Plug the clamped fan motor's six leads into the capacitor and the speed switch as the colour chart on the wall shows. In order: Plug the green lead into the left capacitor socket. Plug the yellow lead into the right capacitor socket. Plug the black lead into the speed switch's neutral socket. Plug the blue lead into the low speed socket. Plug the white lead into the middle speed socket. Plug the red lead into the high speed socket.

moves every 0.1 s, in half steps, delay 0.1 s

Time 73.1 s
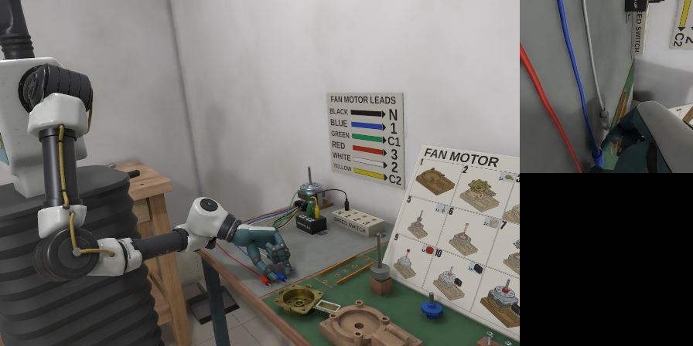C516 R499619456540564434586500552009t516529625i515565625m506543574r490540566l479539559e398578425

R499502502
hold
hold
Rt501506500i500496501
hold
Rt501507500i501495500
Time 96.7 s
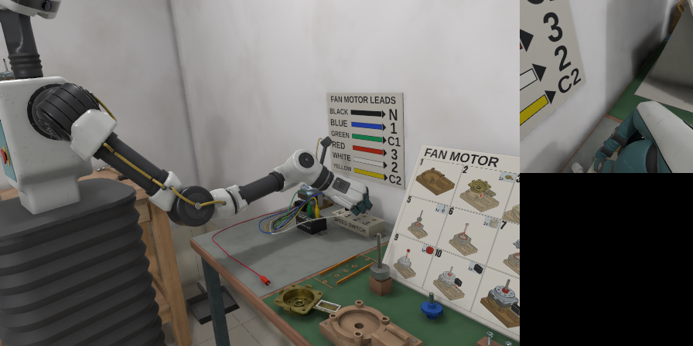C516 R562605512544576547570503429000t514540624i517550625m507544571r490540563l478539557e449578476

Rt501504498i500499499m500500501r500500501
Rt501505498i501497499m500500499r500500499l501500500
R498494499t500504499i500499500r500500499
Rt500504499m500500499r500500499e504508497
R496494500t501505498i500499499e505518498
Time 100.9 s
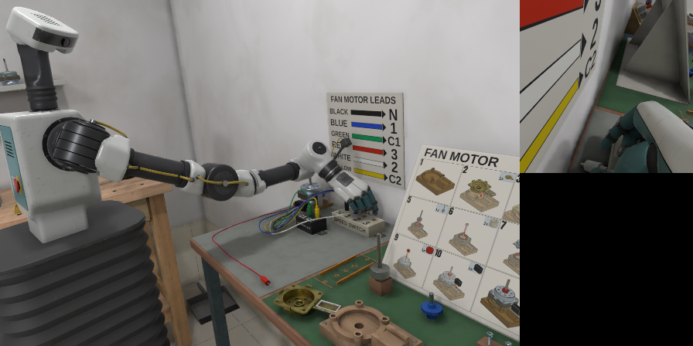C516 R568612519541590515542496409013t515528624i516567626m507544574r490540566l479539559e463572503

R495508502
R496502500
Ri499499499
hold
hold
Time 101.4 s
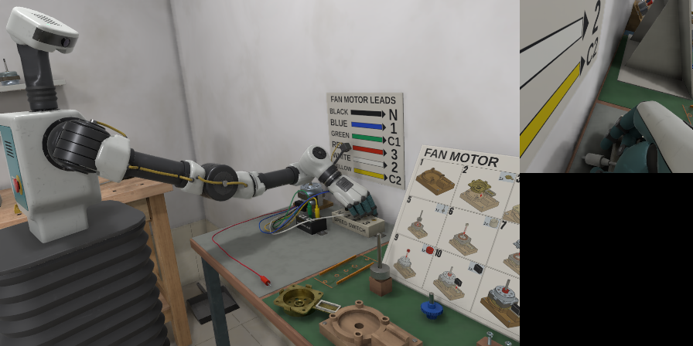C516 R567615519541590515542496409012t515528624i515566625m507544574r490540566l479539559e462572503

R497494501t500505500i500495500
Ri500496500
Rt500505500i500496500
Rt500505500i501495500
Rt500504500
Rt500504500i501495500
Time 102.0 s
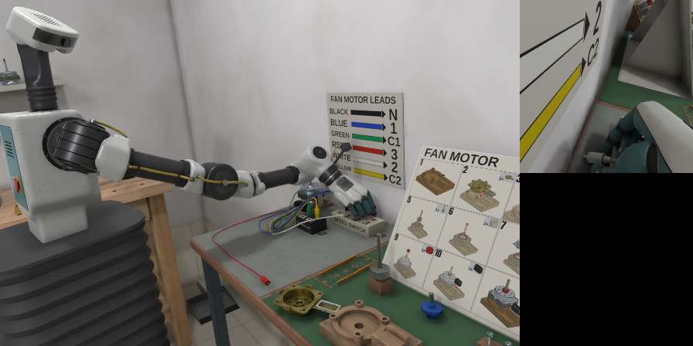C516 R567615519541590515542496409005t515533624i515561625m507544574r490540566l479539559e463572503

Rt500505499i500495499
Rt501512496i502488496m500500498r500501498l500500498
R497496501t502519493i503482493m500500497r500500497l501500497
Ri503481493m500500497
Rt502518494m500500497r500500497l501501497
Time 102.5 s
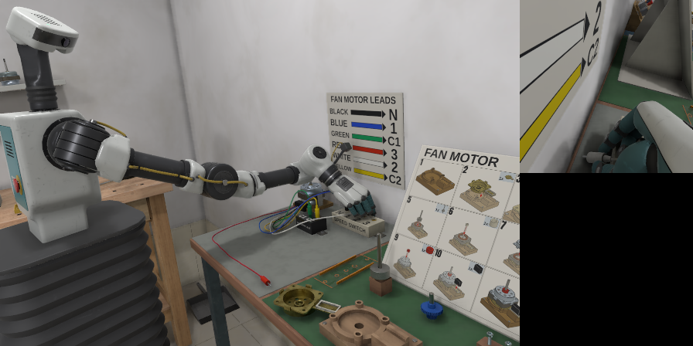C516 R567615519541590515542496409001t515535625i516559626m507544573r490540565l478539559e463571503

Rm500500497r500500497
R496492498m500500497l500500498
R496480498m500500497r500500497l500500498
R496462494
R493442481501504498500m500500497r500501497l500501498
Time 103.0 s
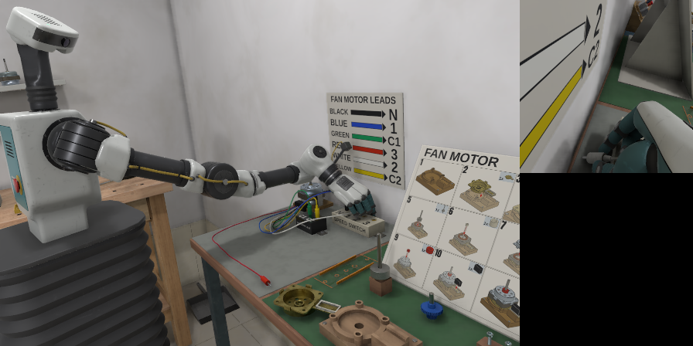C516 R568614520541590515542496409000t515536624i516558626m507544568r490540560l479540554e463571503

R490432464502508496500
R473444445503516493500
R450464432502522490500m500500497r499501498l500501498
R430486427503528488500
R420496431504530486500
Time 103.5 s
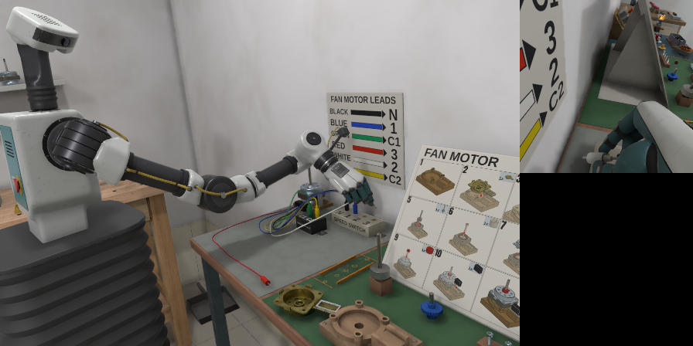C516 R563601509547588512533496406000t515536624i516558626m507544565r490541557l479541552e460581496

R415508437504530486500m500501499r500502499
R411514440504530486500
R409518444504530486500
R410524446503528488500
R416532453502524490500
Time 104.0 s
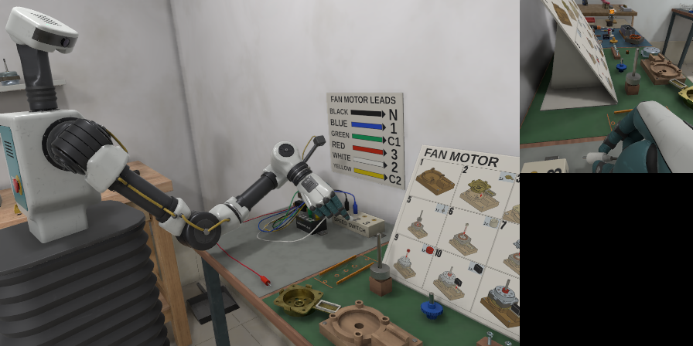C516 R542603493559581502507497400001t515536624i516558626m507545563r490543556l478541551e448598483

R424538460502522490500
R442540473503516493500
R460536486502510496500
R480522495
hold
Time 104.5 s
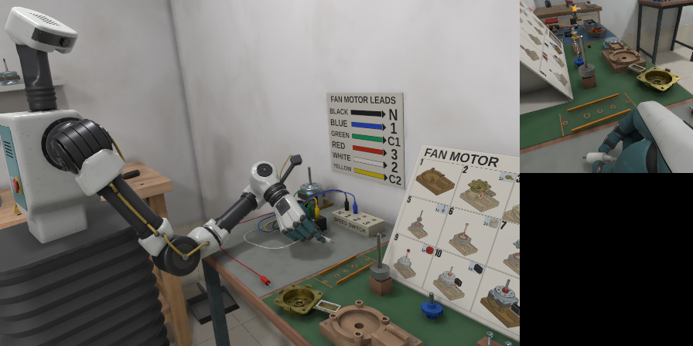C516 R526612483564576495491500400001t515536624i516558626m507545563r490543556l478541551e435608474

hold
hold
hold
R497506501
R496516500t501517494i503483493
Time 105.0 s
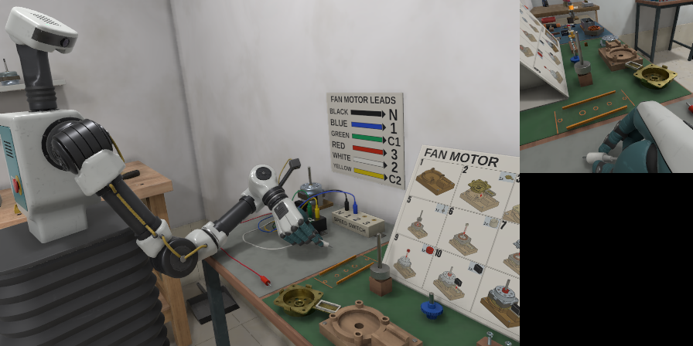C516 R525614483564577494491500400001t515536624i516558626m507545563r490543556l478541551e434608474

R495518502t501516495i503484494
R493512501t502515495i503485494
R493508501t502514495i503486495
R496506500i502486495
R497502501
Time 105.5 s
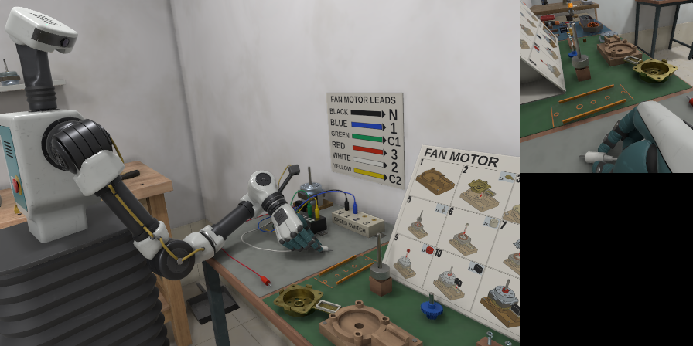C516 R525618483564577494491500400001t515536624i517558626m507545563r490543556l478541551e432609474

Rt502514496i501487496
hold
Rt502513496
hold
hold
